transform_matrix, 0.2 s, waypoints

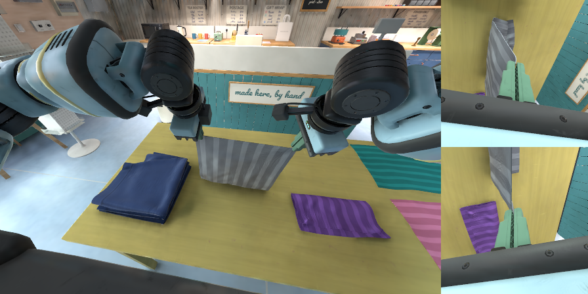R 481 -144 1110, 41 1 -91, 89 22 40, 2. L 481 119 1117, 42 -1 -91, 91 0 42, 2. Base. Head 9 43. Camera 171 12 1368, 72 11 -68, 15 -99 0
right matrix: -0.204 0.888 0.412 0.481 0.976 0.220 0.009 -0.144 -0.082 0.403 -0.911 1.110; gripper: 0.002
left matrix: 0.002 0.910 0.415 0.481 1.000 0.002 -0.008 0.119 -0.008 0.415 -0.910 1.117; gripper: 0.002
base: 0.000 0.000 0.000
head: 0.149 0.749

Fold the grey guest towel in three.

right matrix: -0.225 0.904 0.364 0.461 0.972 0.236 0.014 -0.144 -0.073 0.356 -0.931 1.090; gripper: 0.000
left matrix: 0.001 0.931 0.366 0.461 1.000 0.000 -0.002 0.120 -0.002 0.366 -0.931 1.097; gripper: 0.000
